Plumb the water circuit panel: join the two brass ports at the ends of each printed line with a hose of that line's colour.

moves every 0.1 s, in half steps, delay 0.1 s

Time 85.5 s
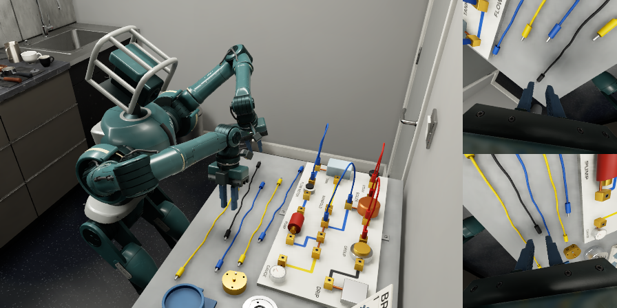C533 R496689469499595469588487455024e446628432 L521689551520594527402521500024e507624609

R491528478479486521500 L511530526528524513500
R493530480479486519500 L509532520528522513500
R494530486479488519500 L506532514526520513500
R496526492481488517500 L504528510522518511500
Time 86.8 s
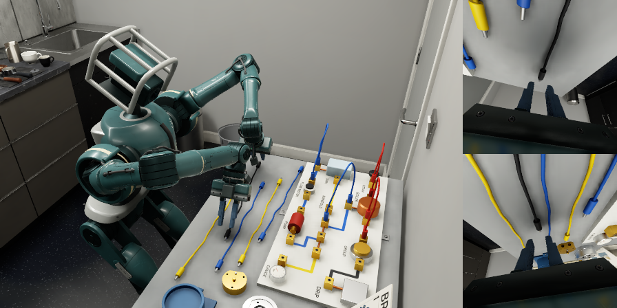C533 R494699464484582445596500471024e456630439 L524700557516585550404500529024e512629601

R506522506 L502524500
R506526506 L500526500
R504526506 L500524500e502504492
R502524504 L500520500
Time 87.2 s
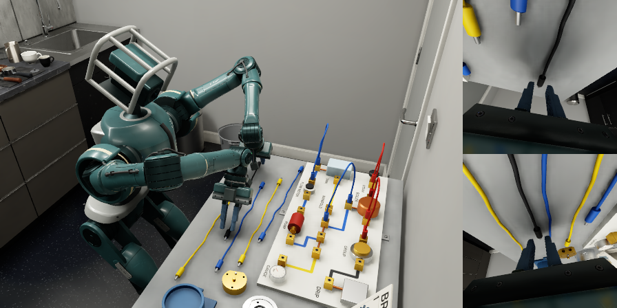C533 R495704465483582445596500471021e458633441 L524705557515585551404500529024e514631599

R500520500 L500516500
R500516500 L500514500
R498512500 L500512500
R498508500 L500508500
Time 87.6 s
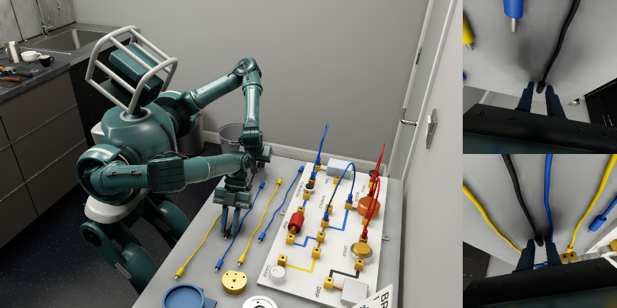C533 R496708465484582445596500471021e460635441 L524708557516585551404500530024e514631598

R500504500
hold
hold
R502502500500500500479 L500506500500500500476
hold
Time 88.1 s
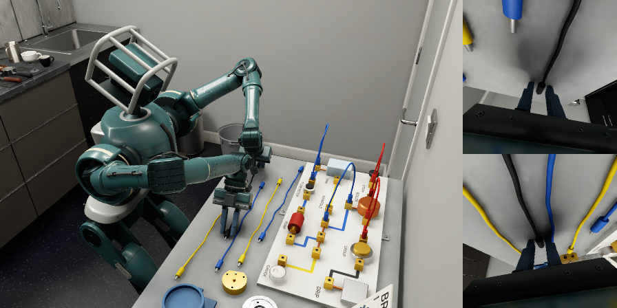C533 R495709465483582445596500471016e460635441 L524709557516584551404500530023e514632598

hold
hold
hold
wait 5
L502504500498498500500
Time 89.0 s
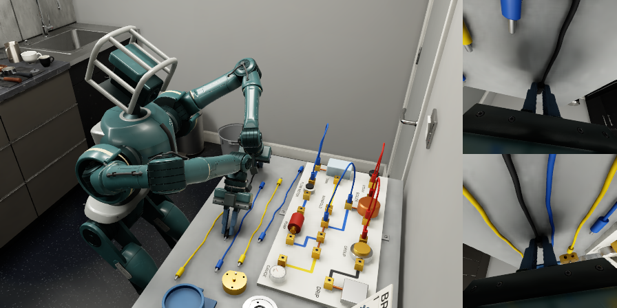C533 R495709465483582445596500471012e460635441 L524709557516584551404500530012e514632598

R502500500 L502502500
R502494500504502496500 L502496500494498500500
R500484500506506492500 L500488500490496498500
R500476502508508488500 L498476498486492496500
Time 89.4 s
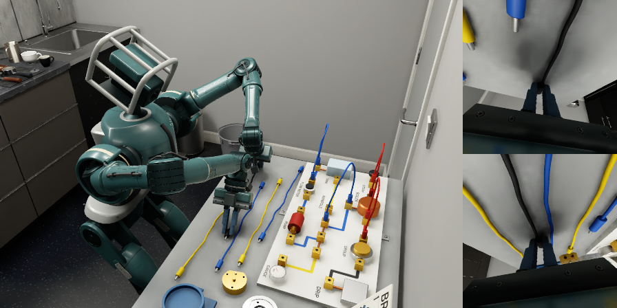C533 R496708465484583447595499470012e460635440 L524708557515586549404501528012e514632599

R502470504512510486500 L498468496482488493500
R502464506517512483500 L498464494476486493500
R502462508517514481500e463478475 L498462494472486491500
R502464508517514481500 L498464494474486491500
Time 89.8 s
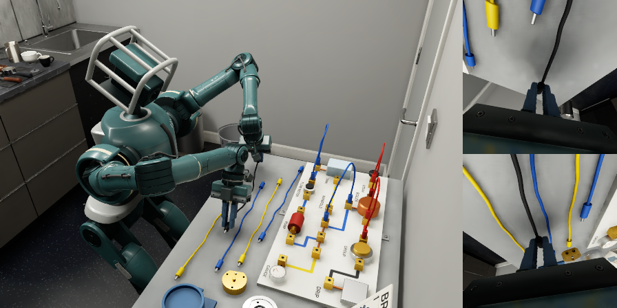C533 R496700466492590458591490460012e452631435 L523700556517592534402511517012e510629609

R502470506515512482500 L498470494476486493500
R502478504512510484500 L498476494480488495500
R500484502508508490500 L500484498488492498500
R500490502504504494500 L500492498494496498500
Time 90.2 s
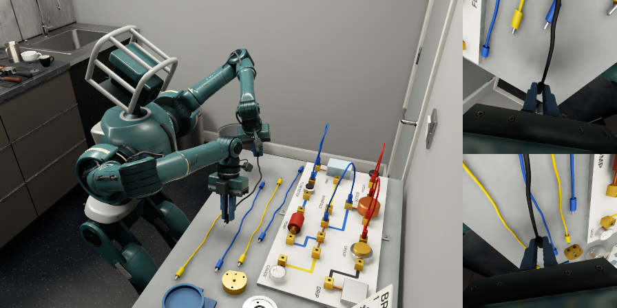C533 R496695467499594467587484452012e447629431 L523695555518596523402517507012e508628615

hold
L500498500
hold
L500500500
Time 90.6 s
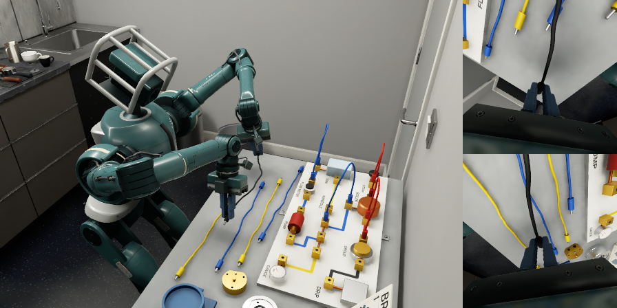C533 R496694468500595468586483451012e446629430 L523694555518596522402518506012e507628617

B500499500
B500495500
R500500500 B500489500
B500482500
B500476500
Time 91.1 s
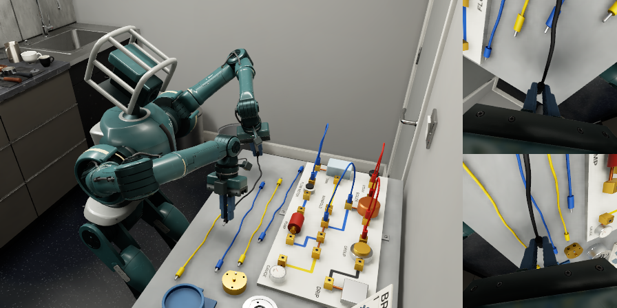C533 R495694465500595467586483451012e444629426 L522694552518596521402517506012e506628613

B500472500
B500469500
B500467500
B500465500
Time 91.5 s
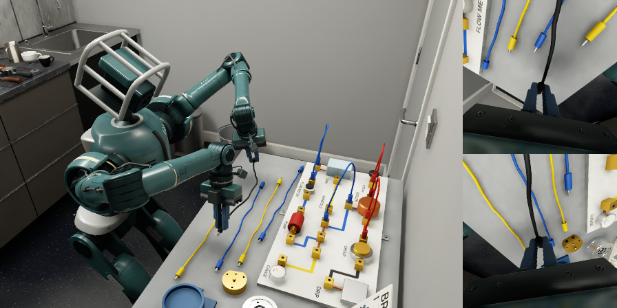C533 R491694453500595467586483451012e440629414 L517694540518596522402517506012e501628600

B500465500
B500466500
B500469500
B500472500
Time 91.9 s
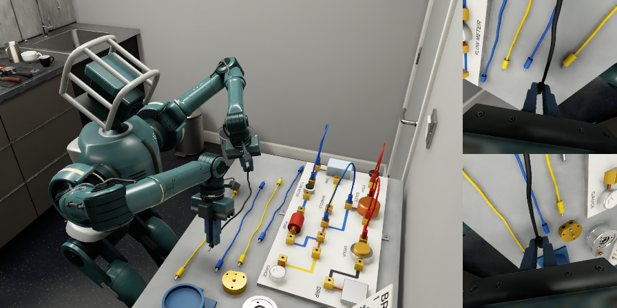C533 R486694441500595468586483451012e435629404 L512694528518596522402518506012e497628590

B500477500
B500482500
B500487500
B500493500
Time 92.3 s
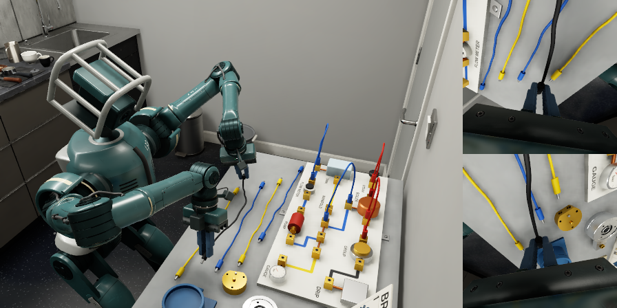C533 R481694430500595468586483451012e431629393 L508694517518596522402518506012e492628579

hold
hold
hold
hold
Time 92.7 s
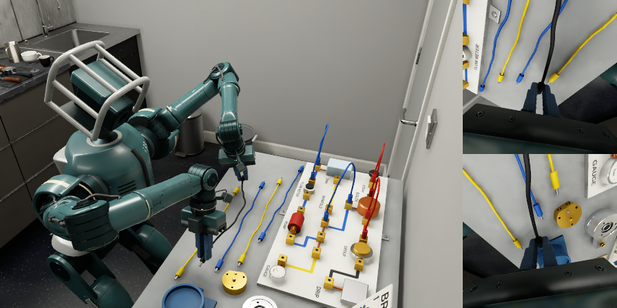C533 R481694429500595468586483451012e431629392 L508694517518596522402517506012e492628578

hold
R500496500502502496500 L500496500496498498500
R500492500506504494500 L500492498492494498500
R500486500510508488500 L498486496486492496500
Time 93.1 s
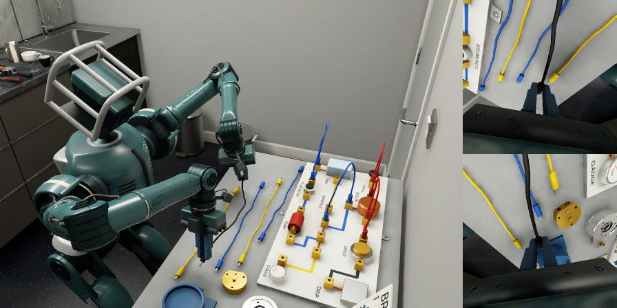C533 R481693429501595469585482450012e430629392 L508694517519596520402518504012e492628579

R502482498514512484500 L500480492480488493500
R508476496517514479500 L505476484472484491500
R516474495519516477500 L513474472468482491500
R530476489521518475500 L529476459470482491500
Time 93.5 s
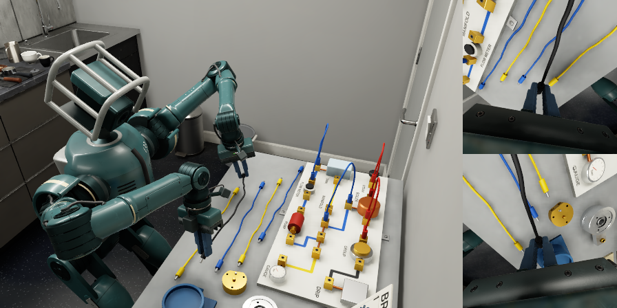C533 R483688428513597480576477439012e422630386 L509689513523597503404524488012e489630586

R544478485521516475500 L546476445470482491500
R559482482521516477500 L558480434470482491500e511496476
R569484484519516479500 L566484428472482491500
R575486484517514479500 L572486424474484491500
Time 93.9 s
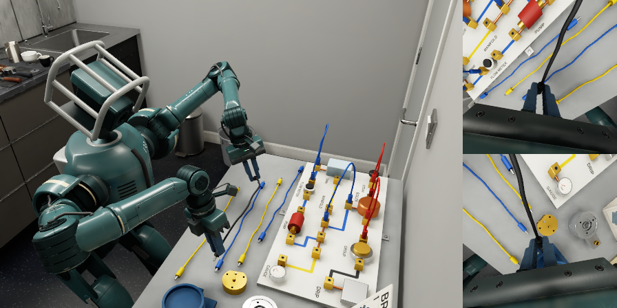C533 R493685425527596491565475428012e419633383 L519684502530595488407525472012e491629583

R577490484517512479500 L574490422474486491500
R576492486517512481500e516510505 L573492420474486491500
R576494488515512482500 L573494418476486491500e520504443
R576496490515512482500 L573496418478488491500
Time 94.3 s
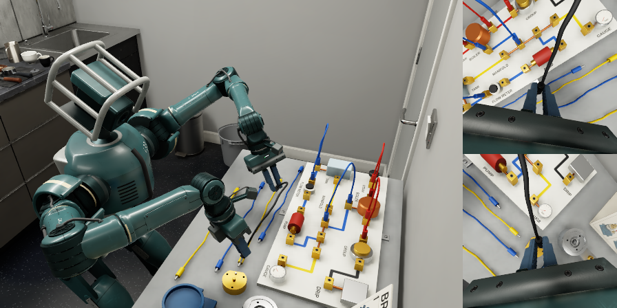C533 R509683422540592500554476419012e422636383 L535682485537590475413524457012e496631573

R576498490515512480500 L573498418478488491500
R576498490515512480500 L571500418478488493500
R576498492515512482500 L571500418478486493500
R578500492515512482500 L571500416478486491500
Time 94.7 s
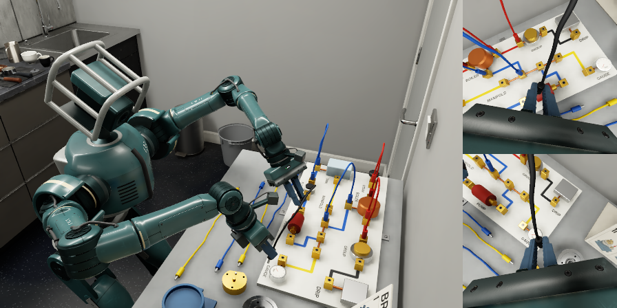C533 R526682420552585505543479412012e428639384 L551682467544583465419521446012e500633559

R578500492515512480500 L571502416476488491500
R576502492515514480500 L573504418476486491500
R576506490517514481500 L573508420476484491500
R574514488517514479500 L570514422474484491500
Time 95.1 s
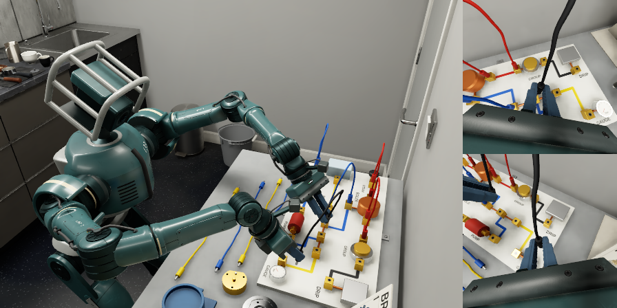C533 R544683418565575509531485406012e437645389 L568683448554572457427514433012e503642538

R570520488517514479500 L568520426472484489500
R562524488517514479500 L564524438472484489500
R550526488517514481500e518526509 L554526452476486491500
R534522489515512482500 L537522469480488493500
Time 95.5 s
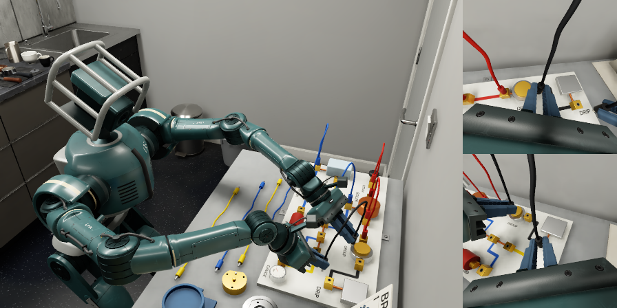C533 R557687415575565511521492402012e442651391 L580687436563561451435506424012e502651525

R520518495510510486500 L523518481484490494500
R508512496506506492500 L512512490490494496500
R502508498504502496500 L504508496494498498500
hold
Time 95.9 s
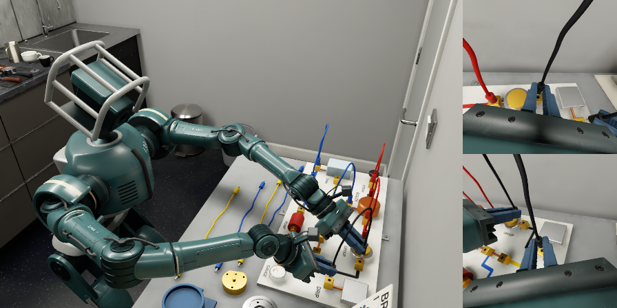C533 R561691414581557510514498401012e443655391 L585690432568553449440500420012e500657518

hold
L500500500
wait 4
R500502502 L498504498
R500506502 L498508498
